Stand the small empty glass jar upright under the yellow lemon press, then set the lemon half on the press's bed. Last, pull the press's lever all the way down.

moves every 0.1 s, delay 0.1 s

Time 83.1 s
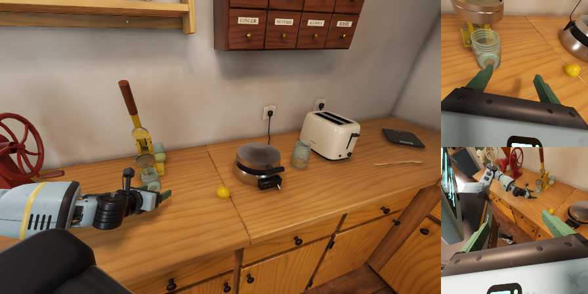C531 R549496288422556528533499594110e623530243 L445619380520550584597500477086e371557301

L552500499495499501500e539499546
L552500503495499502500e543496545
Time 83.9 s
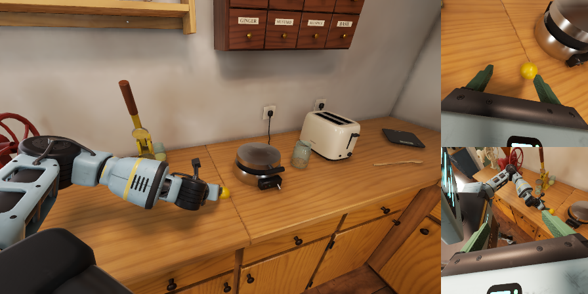C531 R549496288422556528533499594110e623530243 L494620385514565575598500482086e414558337

L527500506497500501500
L515500503
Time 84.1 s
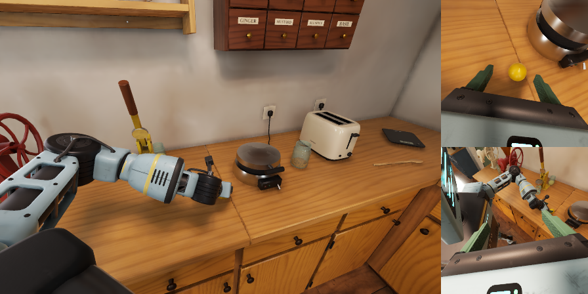C531 R549496288422556528533499594110e623530243 L500620386513567573598500482086e421558339

hold
hold
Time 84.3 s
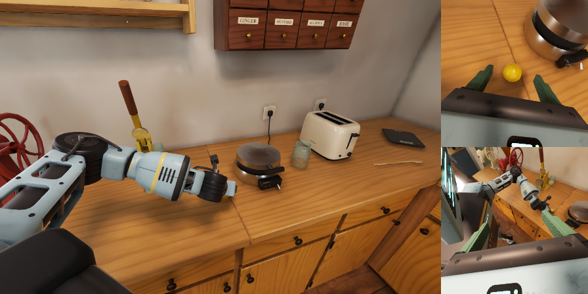C531 R549496288422556528533499594110e623530243 L502620387513567573598500482086e422558340

hold
L500500500
L501505504
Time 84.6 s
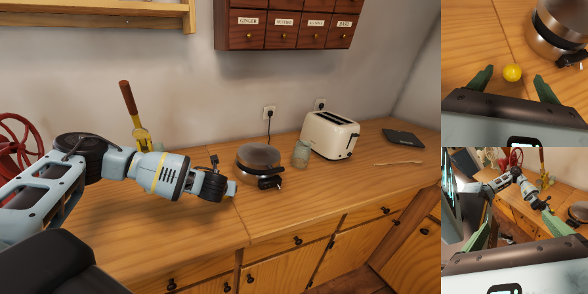C531 R549496288422556528533499594110e623530243 L502620387513567573598500482086e422558340

L503514512502500499500
L503521517
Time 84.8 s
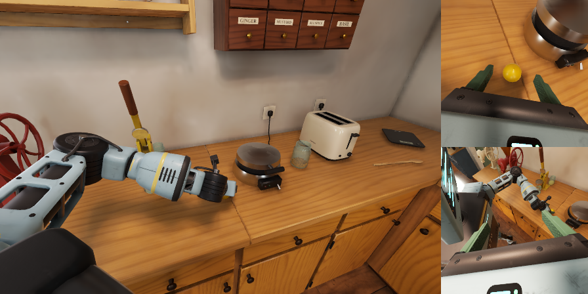C531 R549496288422556528533499594110e623530243 L502621388513567573598500482086e424559340

L503524516502500500500e512510502
L503520513
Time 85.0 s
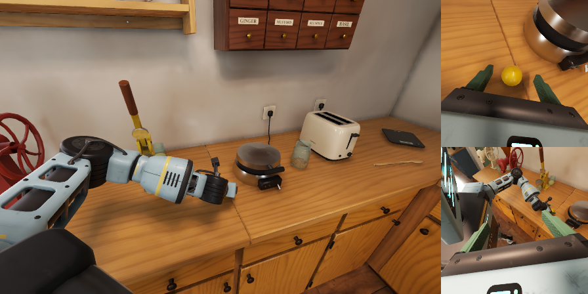C531 R549496288422556528533499594110e623530243 L503625391514566574598500482086e425561340

L502516508501500500500
L501509505
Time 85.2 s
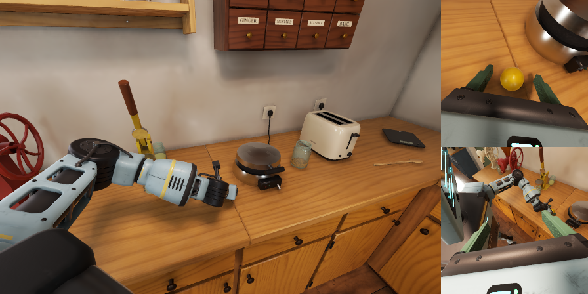C531 R549496288422556528533499594110e623530243 L503630394513565575598500482086e427563340

hold
L500501500
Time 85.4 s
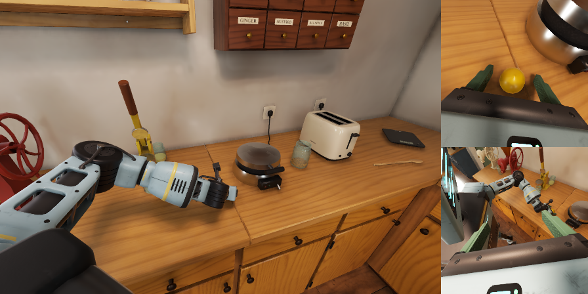C531 R549496288422556528533499594110e623530243 L504632395513564575598500482086e428564340

L500500500500500500460
L500500500500500500460
